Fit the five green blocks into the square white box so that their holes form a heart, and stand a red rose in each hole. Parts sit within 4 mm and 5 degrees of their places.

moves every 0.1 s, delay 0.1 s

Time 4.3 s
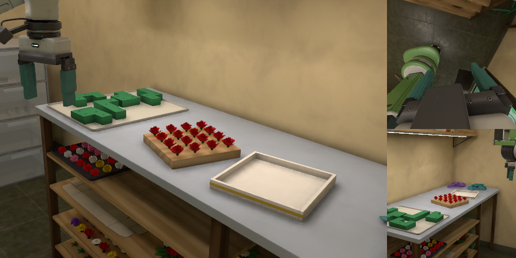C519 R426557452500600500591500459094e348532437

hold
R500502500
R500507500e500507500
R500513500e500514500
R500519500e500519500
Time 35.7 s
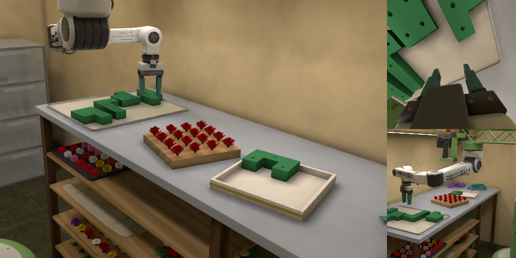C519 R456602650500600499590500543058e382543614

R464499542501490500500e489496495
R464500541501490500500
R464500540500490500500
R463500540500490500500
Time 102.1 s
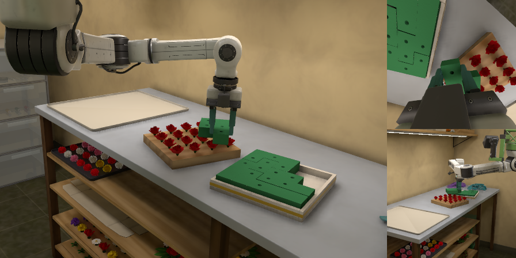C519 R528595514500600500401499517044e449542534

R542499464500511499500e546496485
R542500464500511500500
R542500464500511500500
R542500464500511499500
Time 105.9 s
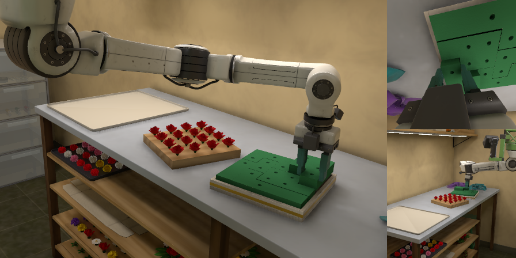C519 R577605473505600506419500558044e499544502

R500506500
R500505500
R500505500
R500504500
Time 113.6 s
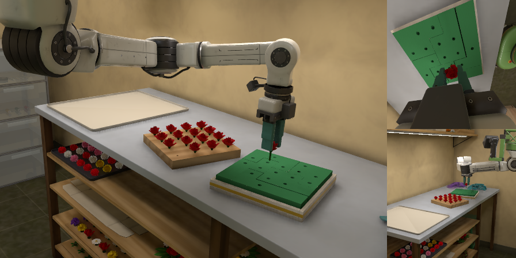C519 R558592483499600500433499426029e487541515

R546503475500492499500
R533509482501495499500
R519514491501497499500
R509512497
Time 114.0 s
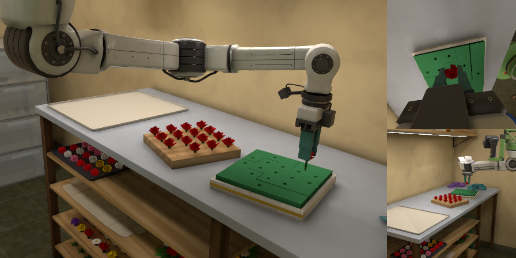C519 R575594474499600500441500420029e499541503

R504506498
R501502500500500500500
hold
hold
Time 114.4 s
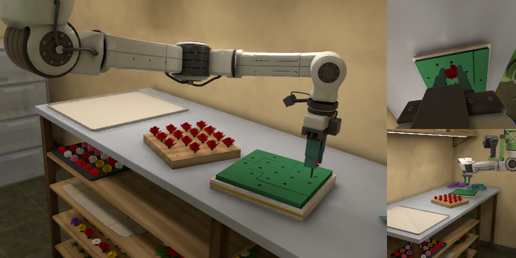C519 R577597473500600500441500419029e500542501

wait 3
R500504500
R499509500
R499512500
R499512500e498503501
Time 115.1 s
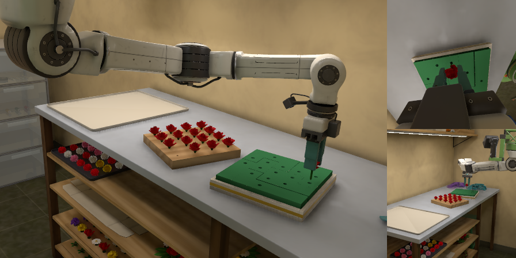C519 R577600474500600500441500419029e499544501

R500513500
R500513500
R500512499
R500508500500500500510
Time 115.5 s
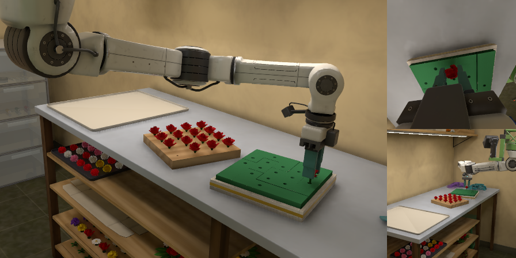C519 R577606474500600500441500419029e499546501

R500504500500500500509
hold
hold
hold
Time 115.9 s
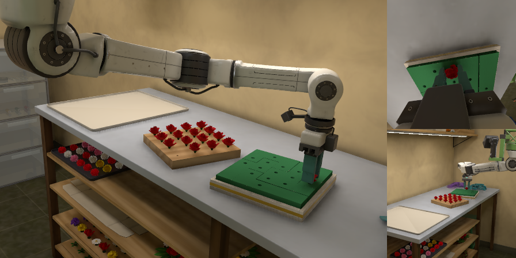C519 R577607474500600500441500419038e499546501

hold
hold
hold
R500489500
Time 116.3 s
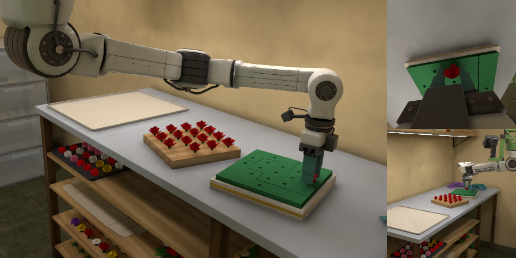C519 R577607474500600500441500419038e499546501

R497480501
R483481511500503500500
R469489523500506500500
R460495531500508500500e464501538
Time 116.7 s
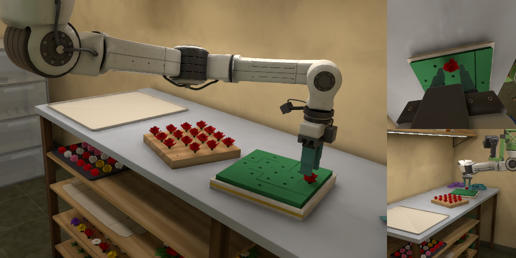C519 R572601477500600500439500421038e493545508

R457499532500508500500e460502537
R456500533500508500500e458503534
R455500532499509501500e456504531
R455500532499509501500e454503528
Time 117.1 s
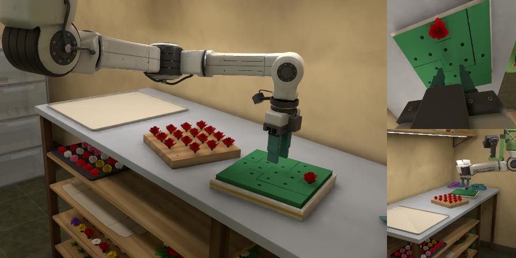C519 R556600488501600501431501428038e479545520

R455500532500509501500e455502524
R456500532500508501500e454501521
R456500532500508500500e451500519
R456500533500509500500
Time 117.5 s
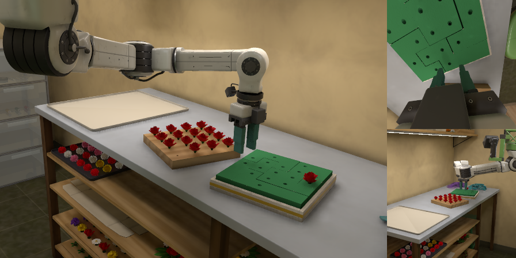C519 R534600503500600500421500438038e453546532

R456499532500509501500
R456500532500508501500
R458500531500508500500
R468503524500506500500e463499503
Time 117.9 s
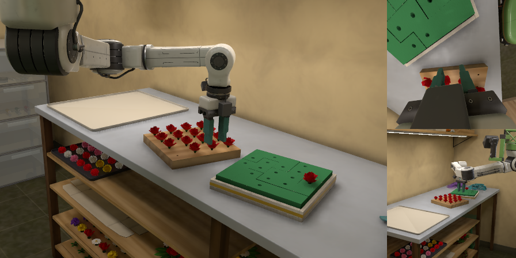C519 R514600517500600500414500449038e431547535

R479505515500504501500e478499501
R489504508e488498501
R494502504500501500500e494499500
hold
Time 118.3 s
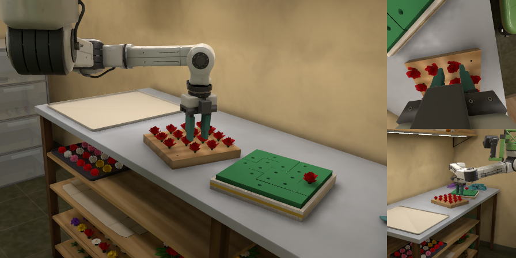C519 R506602522500600500411500454038e424546535

hold
hold
hold
hold
R500508500
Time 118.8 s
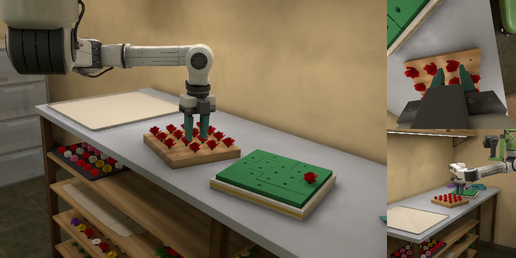C519 R506602523500600500411500454038e424547535

R500517500500500500497
R500519500
R499514500
R499508500500500500497
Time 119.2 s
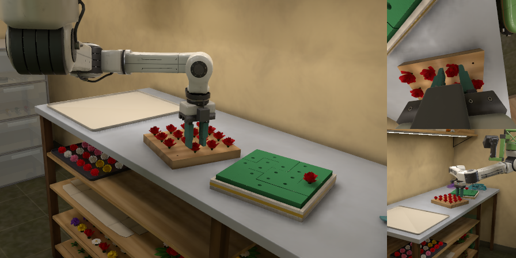C519 R506608523500600500411500454035e424550535

hold
R500499500500500500497
hold
R500499500500500500497
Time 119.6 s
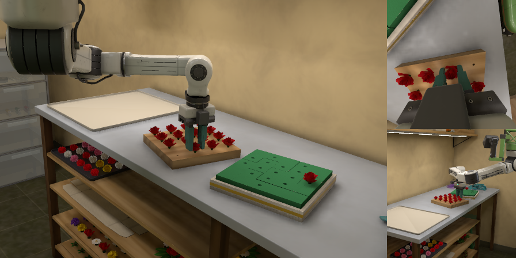C519 R505610523500600500411500454029e424551534

hold
R500500500
R500500500500500500496
R500500500500500500509
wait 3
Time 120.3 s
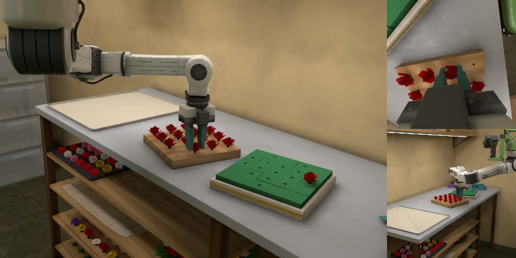C519 R505610523500600500411500454028e424551534

hold
hold
R500494500
R500487500
R500480499
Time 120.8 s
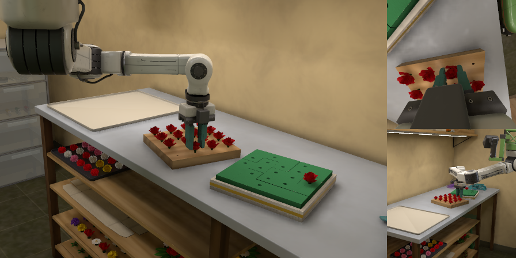C519 R505607523500600500411500454028e424550535

R502475498
R510469495500498500500
R519468490500496500500e524481503
R531477482500495500500e536484501
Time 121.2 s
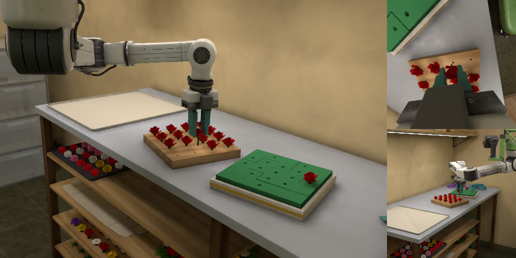C519 R510595521500600500412500452028e429543536

R541488477500493500500
R545496475500492500500
R546499475500492500500
R546500474501492500500
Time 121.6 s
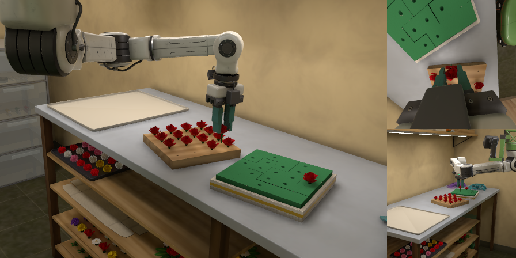C519 R529592511499600499418499442028e450541534

R546500474501492499500e549495483
R546499475500492499500e545496481
R546500475500492499500e545495478
R545501474500492499500
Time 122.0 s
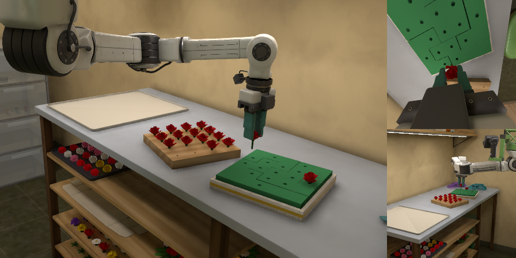C519 R549592500499600500426499433028e471540526

R545499475500492499500
R546499475500492500500
R546500475500492500500
R546502475501492499500
